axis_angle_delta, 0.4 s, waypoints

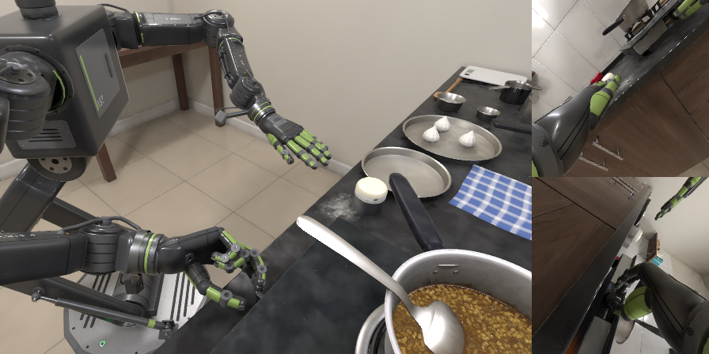R 396 -448 46, 71 -69 -15, 70 72 -1, 25, tips 15 27 124, 24 67 125, 6 67 125, -10 40 66, -21 39 60. L 516 -99 7, 30 -30 -91, -54 73 -42, 28, tips 55 -104 75, 27 -141 101, 5 -153 102, -17 -145 97, -39 -121 88. Camera 394 -712 458, 8 79 -61, 100 -9 1

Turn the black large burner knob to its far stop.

right position: 1.5 -1.3 -0.1; rotation: 0.77 0.03 0.64 0.1; gripper: 1.4; thumb: 0.0 0.7 -0.1; index: 0.0 -0.5 -0.1; middle: 0.0 -0.5 -0.1; ring: 0.0 0.0 -0.1; little: 0.0 0.0 -0.1
left position: 0.0 0.0 0.0; gripper: 2.8; thumb: 0.0 0.0 0.0; index: 0.0 -0.3 -0.4; ring: 0.0 0.1 0.0; little: -0.1 -0.3 -0.3
